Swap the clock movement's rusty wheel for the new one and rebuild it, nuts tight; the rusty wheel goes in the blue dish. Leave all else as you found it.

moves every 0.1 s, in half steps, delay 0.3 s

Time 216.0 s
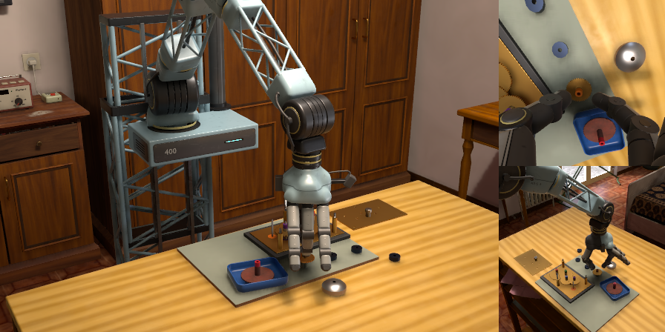C521 R531660550500600499501499400028t500473676i530623658m500525678r470625657e475527628

R500512502500506500500
R499522504500510500500
R500528502500508500500
R500524502
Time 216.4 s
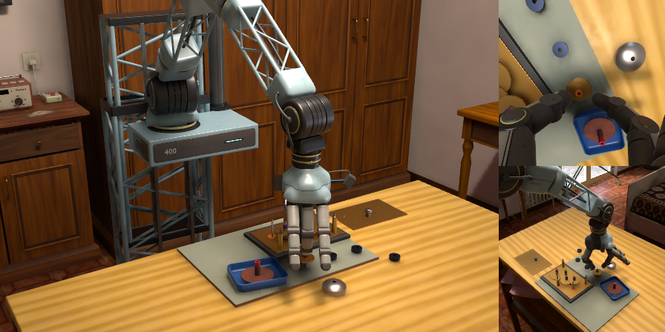C521 R531660550500600499500499400028t500473676i530623659m500525678r470625657e475527628

R498514500
hold
hold
R500500500
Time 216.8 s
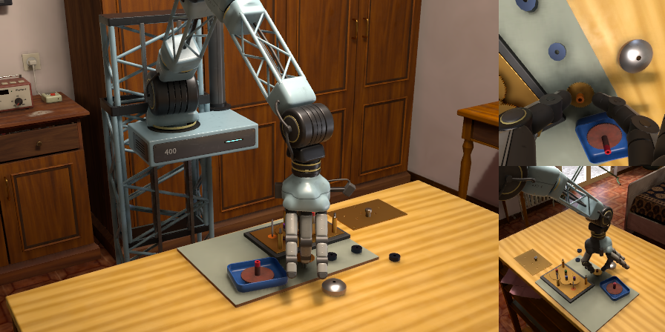C521 R531665550500600499497499400028t500473676i530623659m500525678r470625657e477528627

hold
Rt500504500i500502498m500496500
Rt500505500m500494500
R500500500500498500500t500505500
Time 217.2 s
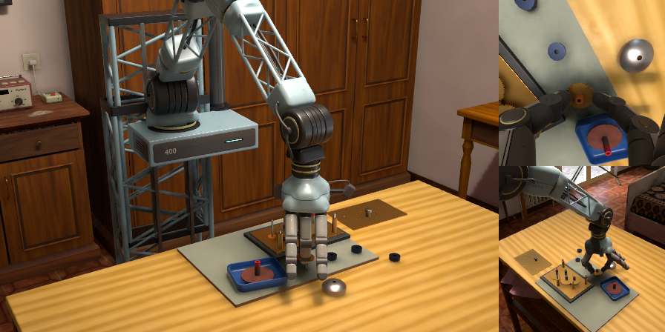C521 R531665550500600499497499400029t500473676i530623659m500525678r470625657e477528627

R500500500500496500500t500505500m500501500
R500502500500496500500t500501499m500498499
R500502500500496500500t500503499i500502498m500493498r500498502
R500502500500496500500t500503499i500499501m500489497r500493506
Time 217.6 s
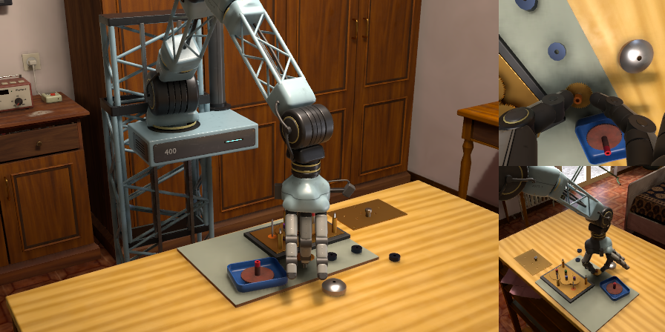C521 R531665550500600499497499400021t500477676i530622659m500521679r470625657e477528627

R500500500500496500500t500504498i500497503m500491497r500493506
Rt500505498i500495504m500492497r500492506
Rt500506498i500494505m500491497r500492506
Ri500493505m500490496r500492506
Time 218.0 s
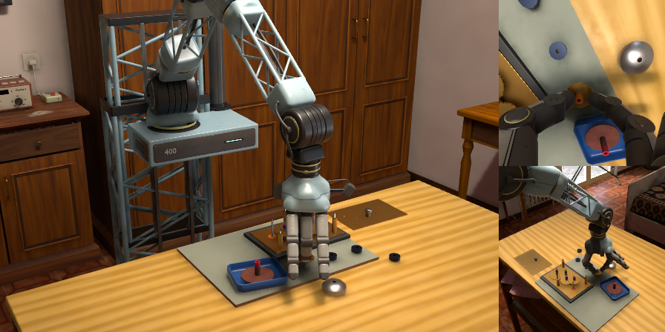C521 R531665550500600499500499400018t500478676i530621661m500519678r470621660e476528627

Rt500507498i500493505m500489496r500492505
Ri500494504r500492505
R500498500i500493504r500492505
R500484500i500493504r500492505
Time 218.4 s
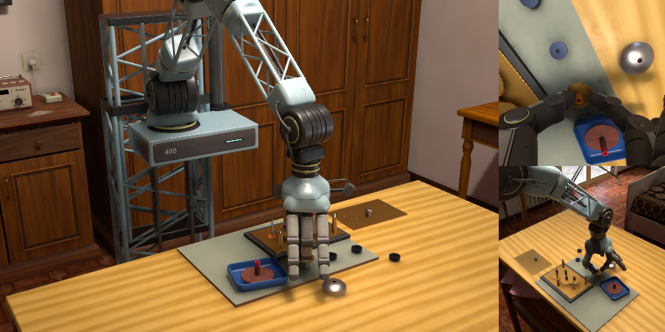C521 R531665550500600499501499400018t500478675i530613666m500519678r470612667e476529627

R500464502i500493504r500492504
R494436509i500493504
R488420520i500494503r500496502
R477420539r500496502
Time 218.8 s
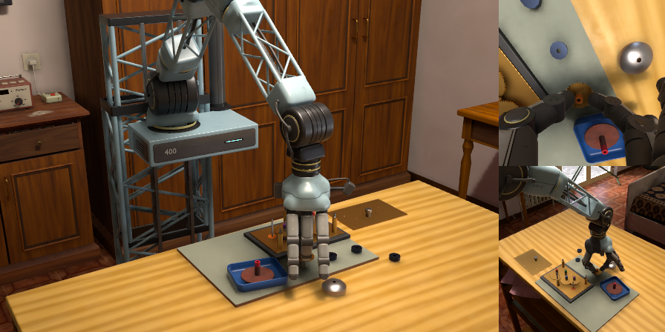C521 R531663550500600499501499400017t500478676i530605671m500519678r470602673e476528627

R467434559i500497501
R458458578i500497501
R453478585i500496501
R448496588
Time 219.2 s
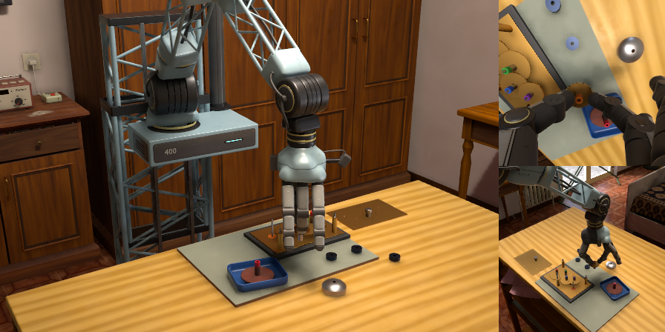C521 R528649556500600499501499400017t500478676i530598675m500519678r470596676e472520635

R451508585
R462518568
R474522546
R486518520
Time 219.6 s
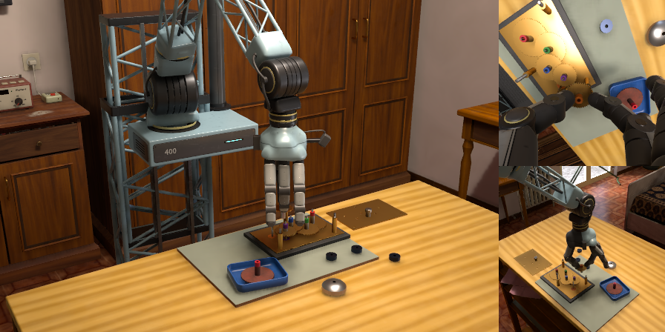C521 R517645575501600498501498400017t500478676i530594676m500519678r470595676e464508652

R495508507
hold
hold
R502506498
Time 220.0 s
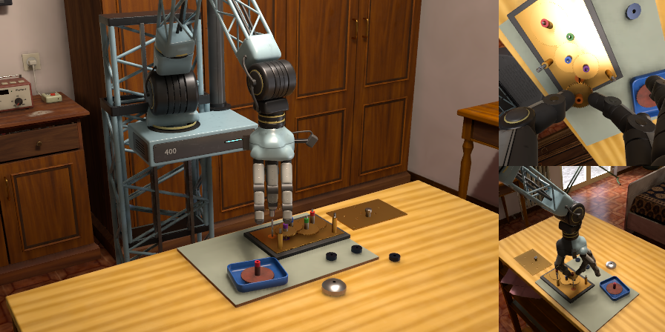C521 R513649581500600499501499400017t500478676i530594676m500519678r470595677e463506655

R504512499
R504516499
R502514500
R498510500
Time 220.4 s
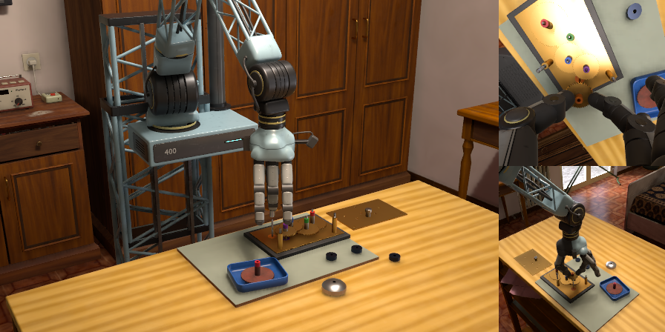C521 R514649581500600499501499400017t500478676i530594676m500519678r470595677e463506654

hold
R500500500
hold
hold
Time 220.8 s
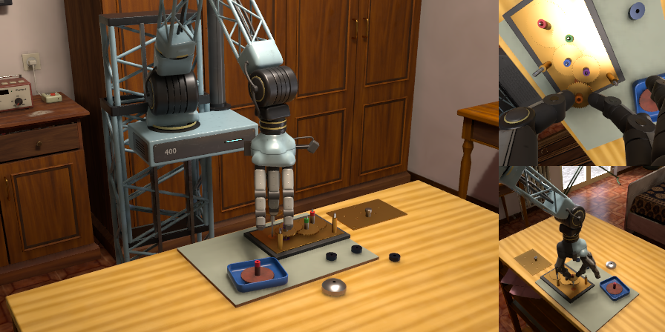C521 R514652581500600499501499400017t500478676i530594676m500518678r470595677e464507652

hold
R500516500
R500530500
R500542500
R500540500
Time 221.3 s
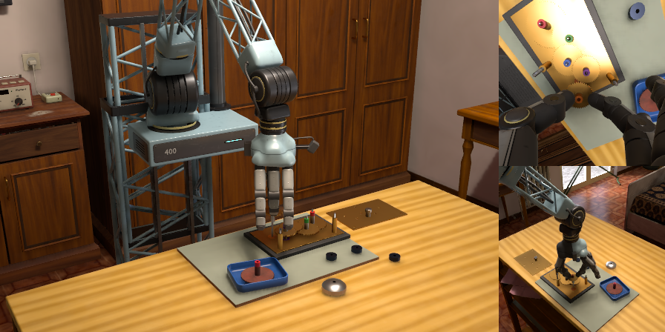C521 R514652581500600499501499400017t500478676i530594676m500518678r470595677e464507652

R500532500
R500524500
hold
hold
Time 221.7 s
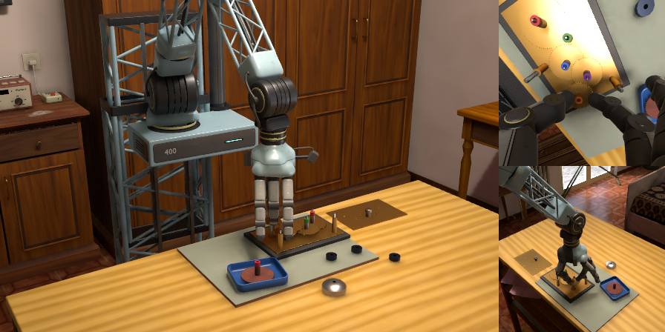C521 R514659581500600499501499400017t500478676i530594676m500518678r470595677e466510649

R500500500
hold
hold
Rt500506498i500503499m500491497r500503498
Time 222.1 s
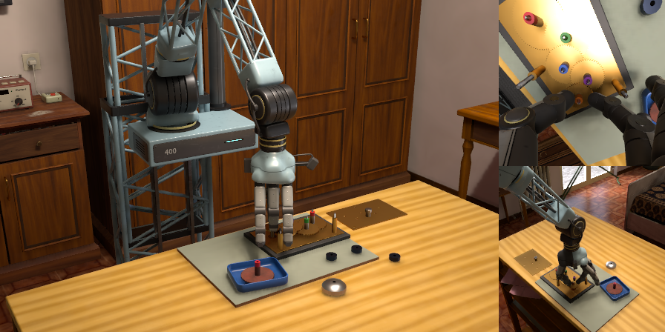C521 R514662581500600499501499400017t500478676i530594676m500518678r470595677e467511647

R500500500500498500500t500501499i500513494m500498499r500514492
R500500500500496500500t500495500i500522488m500506500r500524486
R500500500500496500500t500493500i500521487m500508500r500521487
R500500500500496500500t500493501i500516489m500509501r500516489
Rt500496500i500511491m500505500
R500500500500496500500t500498500i500507494m500502500r500508493
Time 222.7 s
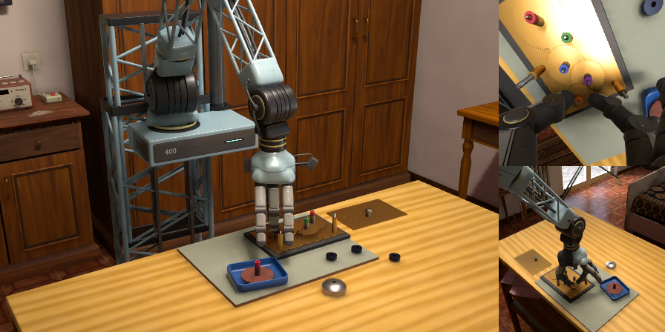C521 R514662581500600499503499400024t500475676i530613666m500522678r470617664e467511647

R500498500r500505496e492500497
R500490500i500504496
R500480500
R500472500
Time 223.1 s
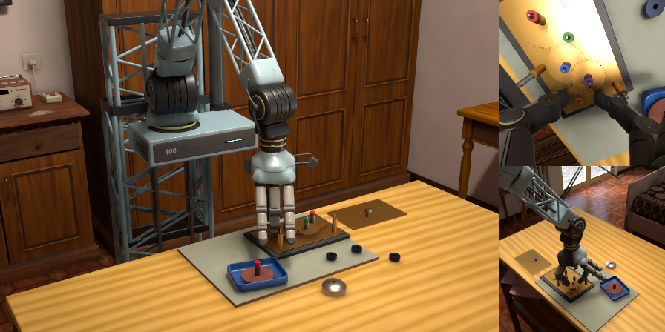C521 R514662581500600499505499400033t500471676i530622659m500527678r470623659e467511647

R502466502
R513452508
R531440518
R557446534
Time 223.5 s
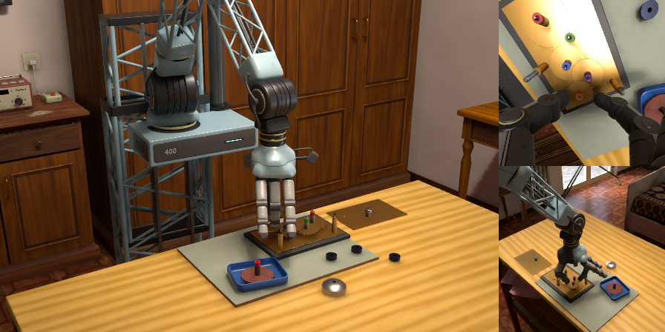C521 R514658581500600499505499400033t500471676i530622659m500527678r470624657e465510648

R577464546502498500500
R590484554
R592494556502496500500
R591500558502496500500
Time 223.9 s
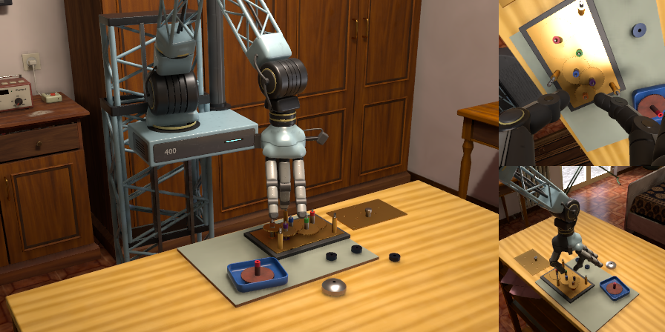C521 R522648585500600499505499400033t500471676i530622659m500527678r470624657e465506655

R594500557502496500500
R594500557
R594500557502496498500
R592502556
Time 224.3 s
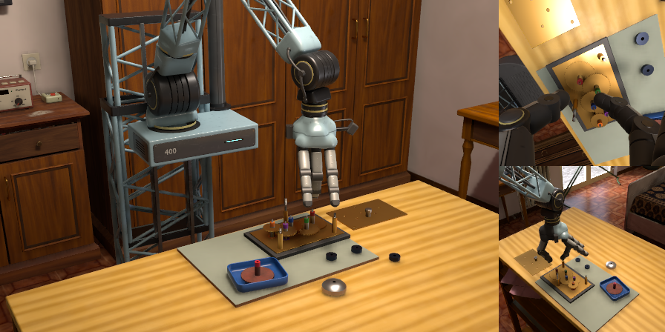C521 R540646597500600500507500400033t500471676i530622659m500527678r470624657e472507658

R592504555502496500500e541518495
R590516554502498500500
R585532551502498498500
R566560542502498498500
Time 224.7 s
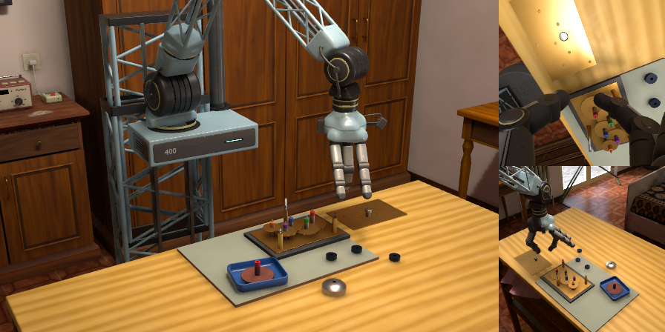C521 R561647609500600501510501400033t500471676i530622659m500527678r470624657e483510659

R546580530
R524580514
R509564506
R502534502
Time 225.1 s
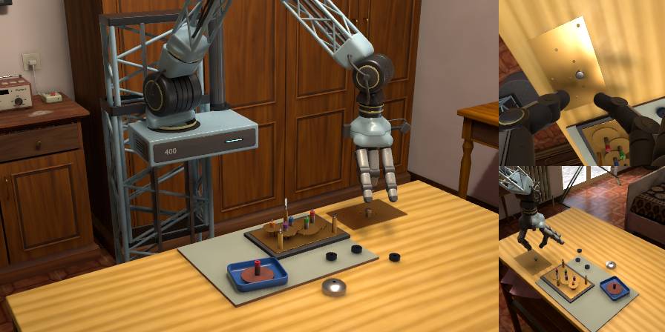C521 R575657618499600502511502401033t500471676i530622659m500527678r470624657e494517655

hold
hold
hold
hold
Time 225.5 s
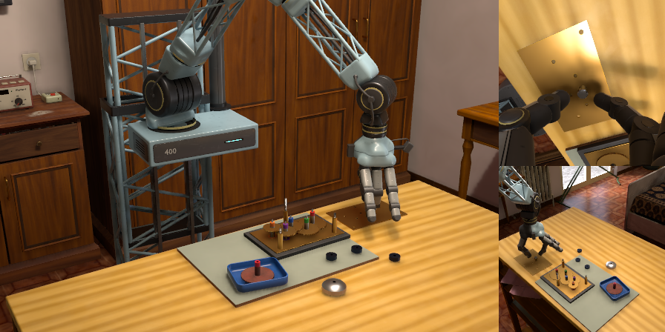C521 R577666619499600502511502401033t500471676i530622659m500527678r470624657e498521653

R498510500500510500500t500502500i500502498m500499500
R496520499500516500500t500501500m500500501
R498526500500514500500t500503499i500502498m500496499r500498501
R498524500t500501500i500503497m500499500r500500499
R498520500m500499500r500501499
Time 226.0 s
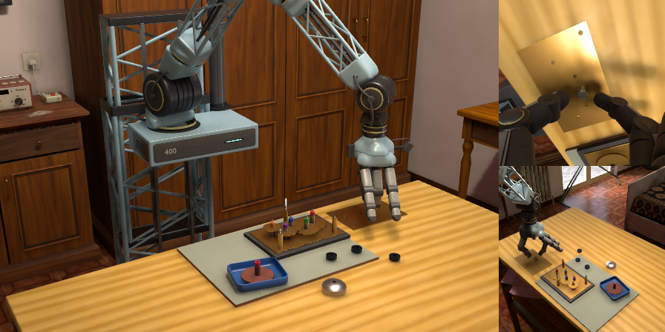C521 R576666619500600502509502400033t500471676i530622659m500527678r470624657e498521653

R500518500t500502500i500503497m500496499r500500501
R500512500t500501500i500504496m500499500r500501500
Ri500504496m500498500
Rt500503499i500503497m500496499r500498502
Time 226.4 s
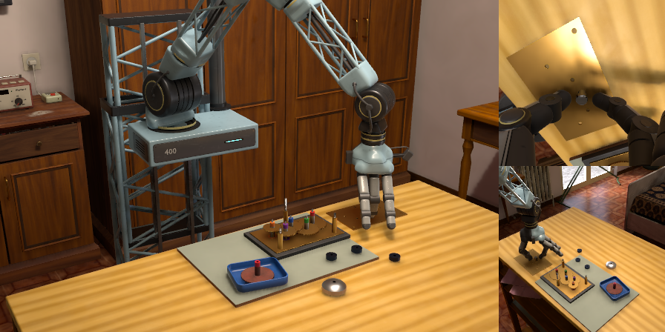C521 R576671619500600502503502400029t500473676i530621661m500525678r470625657e501523652

Rt500506498i500499501m500491498r500494505
R500502502t500507498i500495504m500490497r500491508
Rt500506499i500493505r500492507
Rt500496502i500507494m500505503r500505495
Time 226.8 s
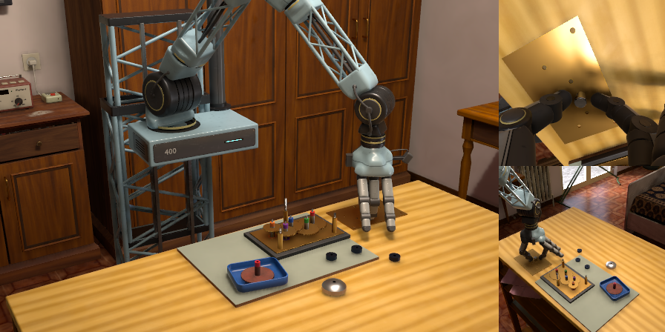C521 R576672619500600502503502400025t500474675i530620661m500522677r470624657e501523652

R500500500500498500500t500505498i500507494m500491497r500506495
R500500500500496500500t500516494i500502499m500475489r500503498
Rt500526489i500494505m500463480r500497502
R500500500500496500500t500524489i500492506m500466481r500492506
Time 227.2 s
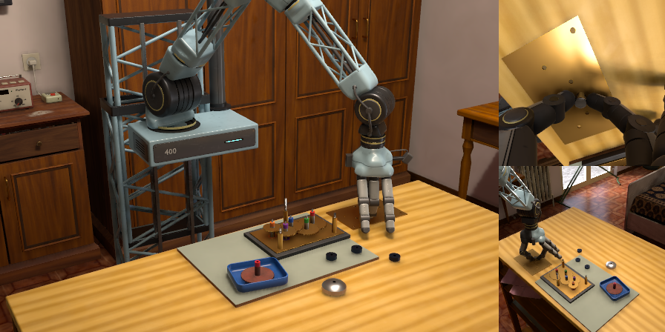C521 R576672619500600502503502400015t500478674i530615665m500517676r470617664e501523652

Rt500524489i500492506m500465481r500492506
R500500500500496500500i500493505r500492505
Ri500492505r500492505
R498498500500496500500i500494504m500465480r500492505
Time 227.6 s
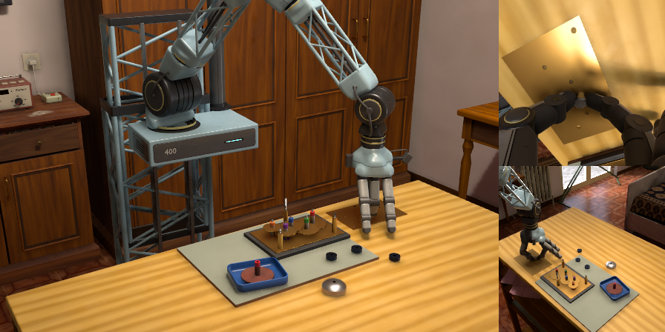C521 R576673619500600502506502400010t500480674i530616665m500514676r470616664e501523651

Rr500492505
R498500500498496500500i500496502r500493504
R500500500i500498501
hold
